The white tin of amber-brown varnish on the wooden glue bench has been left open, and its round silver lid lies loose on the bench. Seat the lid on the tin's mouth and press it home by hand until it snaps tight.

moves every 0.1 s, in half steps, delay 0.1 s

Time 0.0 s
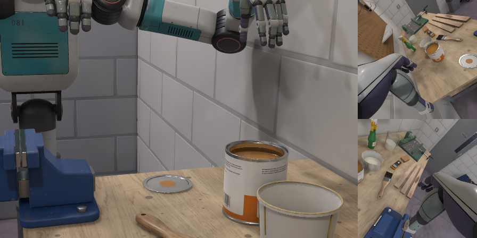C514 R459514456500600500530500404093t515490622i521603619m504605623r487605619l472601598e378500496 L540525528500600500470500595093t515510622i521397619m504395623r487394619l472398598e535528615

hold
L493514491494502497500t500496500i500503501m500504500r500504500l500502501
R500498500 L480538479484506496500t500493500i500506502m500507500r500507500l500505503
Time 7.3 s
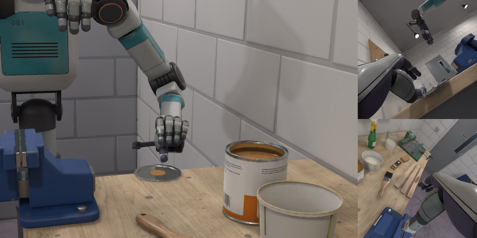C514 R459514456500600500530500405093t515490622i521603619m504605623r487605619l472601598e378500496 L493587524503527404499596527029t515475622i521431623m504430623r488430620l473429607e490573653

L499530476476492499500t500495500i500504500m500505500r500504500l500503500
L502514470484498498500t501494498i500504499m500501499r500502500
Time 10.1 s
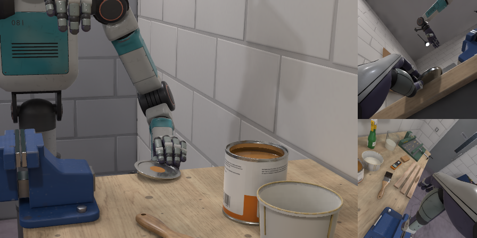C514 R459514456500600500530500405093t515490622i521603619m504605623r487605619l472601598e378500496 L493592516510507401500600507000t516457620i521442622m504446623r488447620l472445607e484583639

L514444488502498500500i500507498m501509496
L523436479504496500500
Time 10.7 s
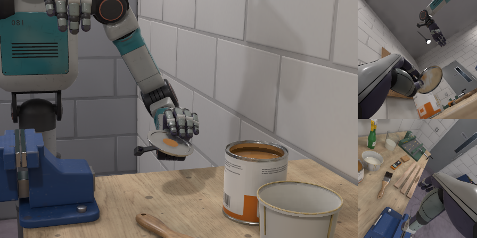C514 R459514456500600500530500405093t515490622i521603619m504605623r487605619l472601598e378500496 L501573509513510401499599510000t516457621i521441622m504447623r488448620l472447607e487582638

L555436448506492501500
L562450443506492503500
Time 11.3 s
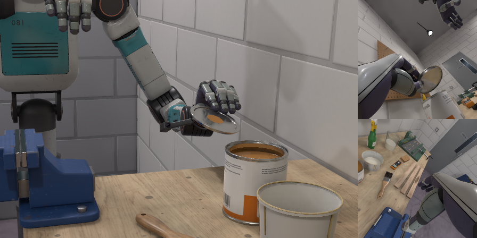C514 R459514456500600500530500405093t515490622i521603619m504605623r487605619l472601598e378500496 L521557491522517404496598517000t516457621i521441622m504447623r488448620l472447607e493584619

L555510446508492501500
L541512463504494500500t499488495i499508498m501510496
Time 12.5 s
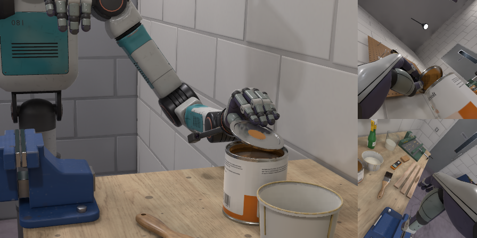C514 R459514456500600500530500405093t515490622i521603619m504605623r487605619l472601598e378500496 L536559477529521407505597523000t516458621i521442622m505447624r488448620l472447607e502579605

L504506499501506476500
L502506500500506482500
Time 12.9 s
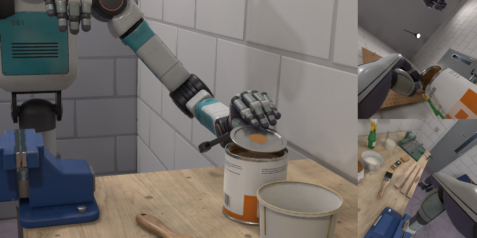C514 R459514456500600500530500405093t515490622i521603619m504605623r487605619l472601598e378500496 L537561477529517406522595524000t516458621i521442622m505447624r488448620l472447607e510573606

hold
hold
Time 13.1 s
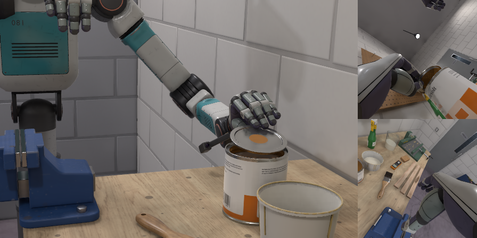C514 R459514456500600500530500405093t515490622i521603619m504605623r487605619l472601598e378500496 L536561477529517406522595524000t516458621i521442622m505447624r488448620l472447607e510573606

L502504500503504488500t499483492i500508498m500511494
L502506500505506476500t500482492i500509498m500510495
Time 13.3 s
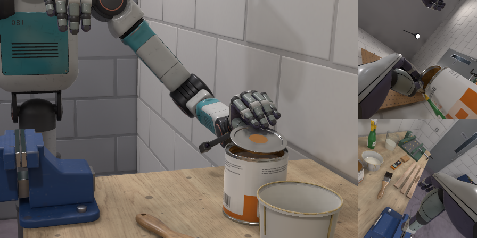C514 R459514456500600500530500405093t515490622i521603619m504605623r487605619l472601598e378500496 L536561477529517406523594524000t516458621i521442622m505447624r488448620l472447607e510573606

L502502502502504482500t500494497i500503499m500503498
Lt500501500i500499500m501500500
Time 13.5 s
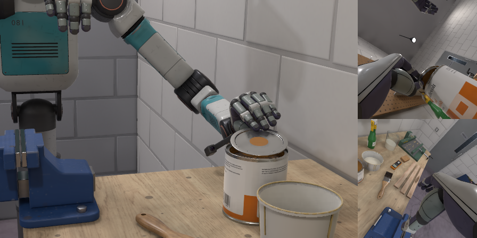C514 R459514456500600500530500405093t515490622i521603619m504605623r487605619l472601598e378500496 L537562477528516405533591525000t516458621i521443622m504447624r488448620l472447607e513570606

L498500500m501499500r500499500l500499500
Lt500501500i500499500m500499500r500498500l500498500
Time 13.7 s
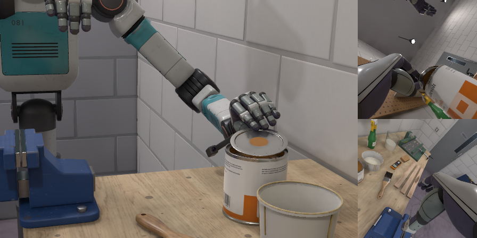C514 R459514456500600500530500405093t515490622i521603619m504605623r487605619l472601598e378500496 L537561477528516405533591525001t516459622i521441622m505446624r488448620l472447607e514569606

Li500499500m500499500r500498500
Lt500503500i499497501m500497500r500496500l500496501
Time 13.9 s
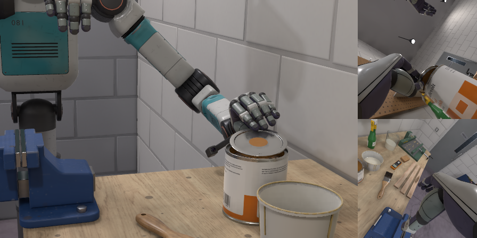C514 R459514456500600500530500405093t515490622i521603619m504605623r487605619l472601598e378500496 L537562477528516405533591525002t516460622i521441622m505445624r488447620l472446607e514569606

Lt499507500i500494501m500492500r500493500l500493501
Lt499510500i500491501m500488500r500489500l500491501
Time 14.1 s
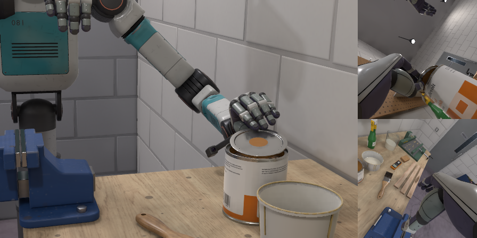C514 R459514456500600500530500405093t515490622i521603619m504605623r487605619l472601598e378500496 L537562477528516405533591525005t516461622i520439622m505443624r488445620l472443607e514569606

Lt499509500m499491499r500493499l499490500
Li500496500r500493500l501493500
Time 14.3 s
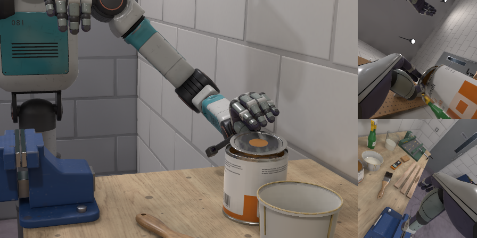C514 R459514456500600500530500405093t515490622i521603619m504605623r487605619l472601598e378500496 L537562477528516405533591525018t515468622i521433623m505436624r488438620l472437608e514569606

Li500500499l501495500
Li500502499r500497500
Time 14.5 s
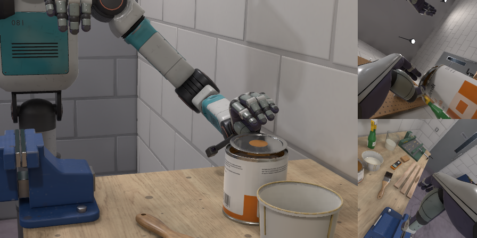C514 R459514456500600500530500405093t515490622i521603619m504605623r487605619l472601598e378500496 L537562477528516405533591525024t515471622i521431623m504433623r488435619l472432608e514569606

Ll500498500
L500498500502500502500
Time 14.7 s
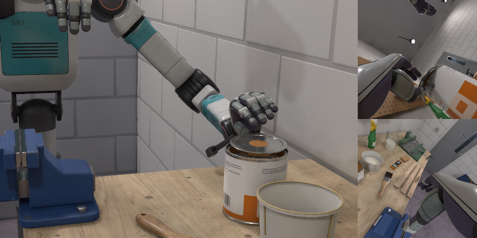C514 R459514456500600500530500405093t515490622i521603619m504605623r487605619l472601598e378500496 L537562477528516405533591525024t515472622i521433623m504433623r488433620l473431608e514569606

L502500500509496511500
L502502500517492522500
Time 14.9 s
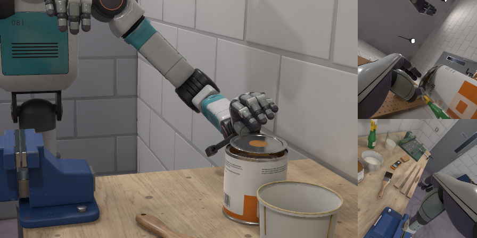C514 R459514456500600500530500405093t515490622i521603619m504605623r487605619l472601598e378500496 L537562477528518406532591527024t515472622i521433623m504433623r488433619l472430608e514569606

L501502508521490527500
L500498516523490527500
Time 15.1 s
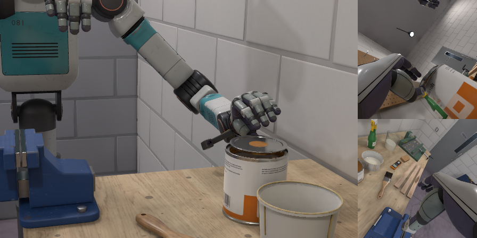C514 R459514456500600500530500405093t515490622i521603619m504605623r487605619l472601598e378500496 L537562477529528408522591535024t515472622i521433623m504433623r488433619l472430608e513570607

L502496518523490527500
L502492516523490527500
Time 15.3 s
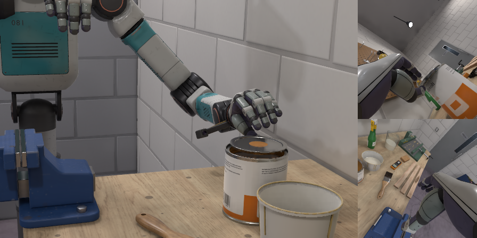C514 R459514456500600500530500405093t515490622i521603619m504605623r487605619l472601598e378500496 L537563479529539412511590543024t515472622i521433623m504433623r488433619l472430608e510573610

L503490510523490527500
L506486503523490527500e470526470
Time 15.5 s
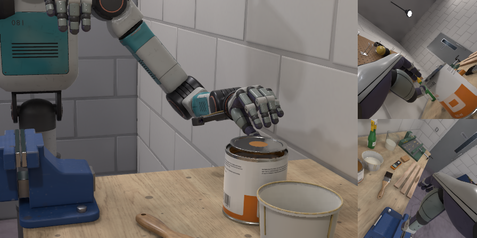C514 R459514456500600500530500405093t515490622i521603619m504605623r487605619l472601598e378500496 L538562481528549417500586551024t515472622i521433623m504433623r488433619l472430608e507575610

L507484495521490525500
L505486493517492522500
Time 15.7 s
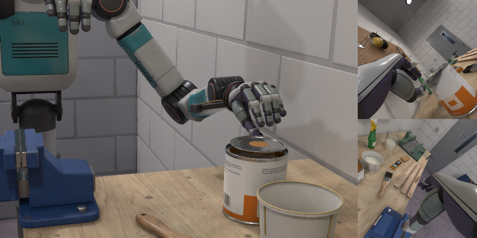C514 R459514456500600500530500405093t515490622i521603619m504605623r487605619l472601598e378500496 L538561481525559423489581558024t515472622i521433623m504433623r488433619l472430608e504578607

L502490496510494513500
hold
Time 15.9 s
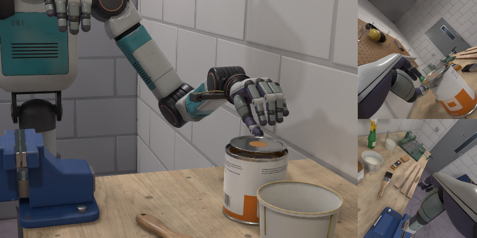C514 R459514456500600500530500405093t515490622i521603619m504605623r487605619l472601598e378500496 L539560480522565427481576562024t515472622i521433623m504433623r488433619l472430608e502579603

hold
hold
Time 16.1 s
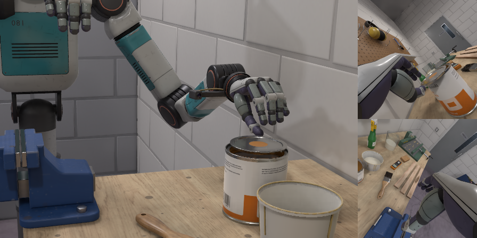C514 R459514456500600500530500405093t515490622i521603619m504605623r487605619l472601598e378500496 L539560480522565428480576562024t515472622i521433623m504433623r488433619l472430608e502580601

L499500492
L500500482
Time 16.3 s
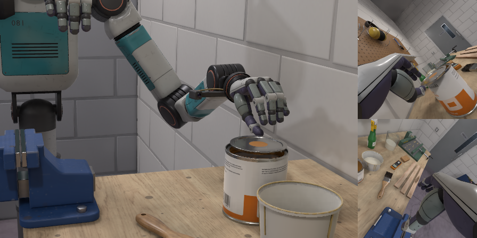C514 R459514456500600500530500405093t515490622i521603619m504605623r487605619l472601598e378500496 L539560480523565428480576562024t515472622i521433623m504433623r488433619l472430608e502580602

L499498480
L495498479
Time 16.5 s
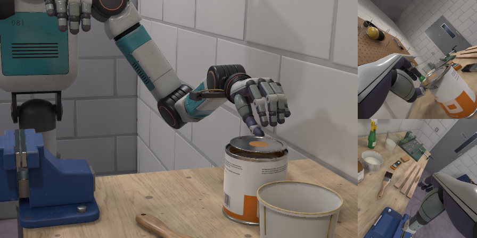C514 R459514456500600500530500405093t515490622i521603619m504605623r487605619l472601598e378500496 L539560478523565428480576562024t515472622i521433623m504433623r488433619l472430608e502579600

L492498481
L494498481
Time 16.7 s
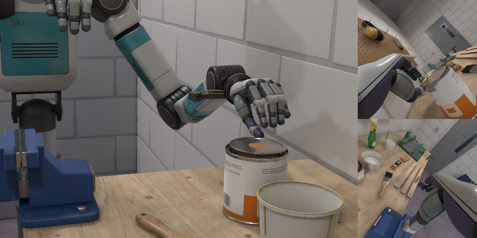C514 R459514456500600500530500405093t515490622i521603619m504605623r487605619l472601598e378500496 L538560475522565428481576562024t515472622i521433623m504433623r488433619l472430608e501579597

L496500485
L497498492
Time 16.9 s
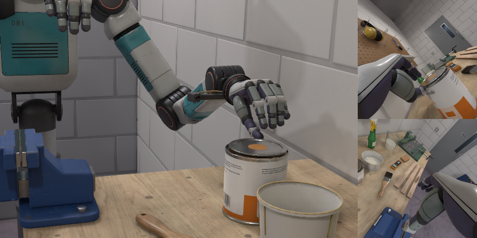C514 R459514456500600500530500405093t515490622i521603619m504605623r487605619l472601598e378500496 L538560473523565428480576562024t515472622i521433623m504433623r488433619l472430608e501579595

hold
L498500500
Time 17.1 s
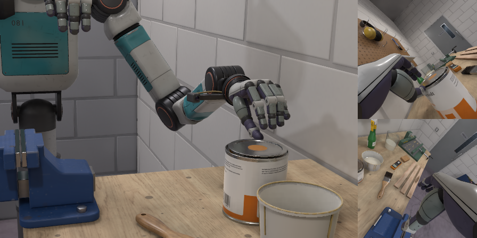C514 R459514456500600500530500405093t515490622i521603619m504605623r487605619l472601598e378500496 L537560473523565428481576562024t515472622i521433623m504433623r488433619l472430608e501579594

hold
hold
L502486500512500503500t500503501i500497501m500497500r500497500l500498500
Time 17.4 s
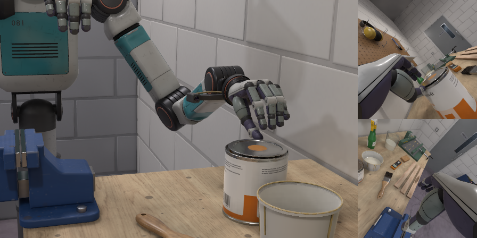C514 R459514456500600500530500405093t515490622i521603619m504605623r487605619l472601598e378500496 L537560472523565428481576562024t515472622i521433623m504433623r488433619l472430608e500579594

L504472497523500507500t500507501i500494501m500494500r500494500l500495499
L503466490529500508500t500509500i500491500m500491500r500491500l500492499
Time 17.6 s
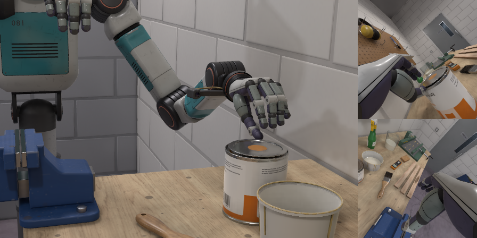C514 R459514456500600500530500405093t515490622i521603619m504605623r487605619l472601598e378500496 L538558472521570432479572567027t515473622i521431623m504431623r488431619l472429608e501579593

L500472484533500510500t500508500i500492500m500492500r500492500l500492499
L499478476533500510500
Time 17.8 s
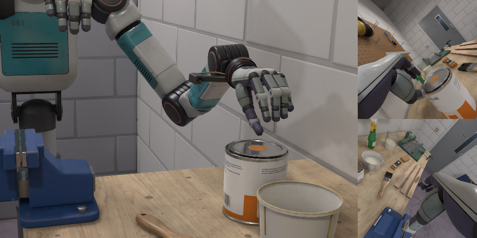C514 R459514456500600500530500405093t515490622i521603619m504605623r487605619l472601598e378500496 L538555471519578440477563575038t515479622i521426623m504426623r488425619l472424607e505575589

L498482471533500510500
L491490473533500510500
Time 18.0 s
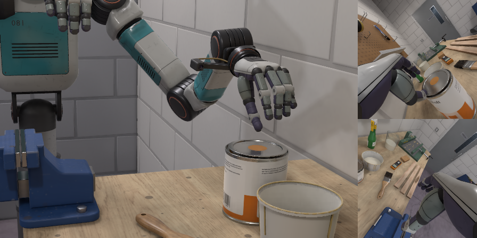C514 R459514456500600500530500405093t515490622i521603619m504605623r487605619l472601598e378500496 L537554469515586451475552582044t515482622i521423623m504422623r488422619l472421607e508569582

L489496474533500510500
L485502476533500510500
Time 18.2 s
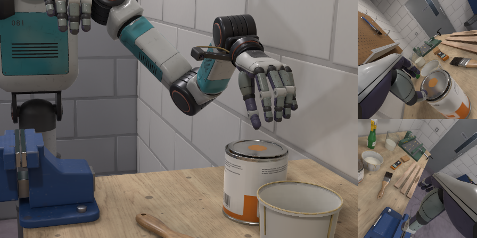C514 R459514456500600500530500405093t515490622i521603619m504605623r487605619l472601598e378500496 L536553466512592462473540588045t515482622i521422623m504422623r488422619l472420607e510564575

L481506475533500510500
L483510476533500510500
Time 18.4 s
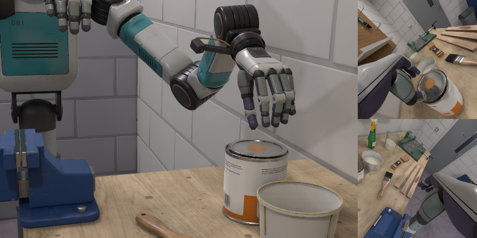C514 R459514456500600500530500405093t515490622i521603619m504605623r487605619l472601598e378500496 L534554464508596474471527592045t515482622i521422623m504422623r488422619l472420607e511558568

L489512478533500510500
L494518483529502510500
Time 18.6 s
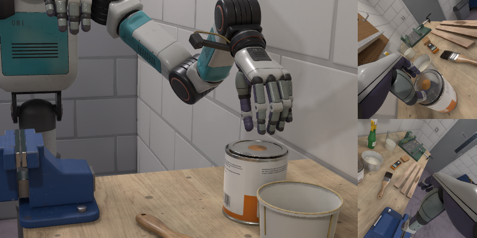C514 R459514456500600500530500404093t515490622i521603619m504605623r487605619l472601598e378500496 L533556461504599487470514595045t515482622i521422623m504422623r488422619l472420607e510553562

L499524490525500507500
L500524496514500504500
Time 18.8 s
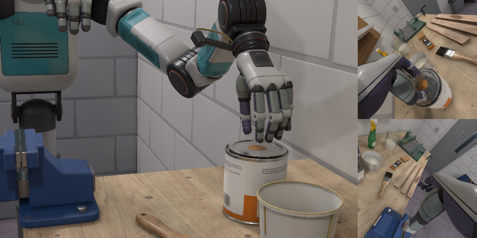C514 R459514456500600500530500405093t515490622i521603619m504605623r487605619l472601598e378500496 L532558460500600498471502596045t515482622i521422623m504422623r488422619l472420607e509548556

L500520500504500500500
L500522504
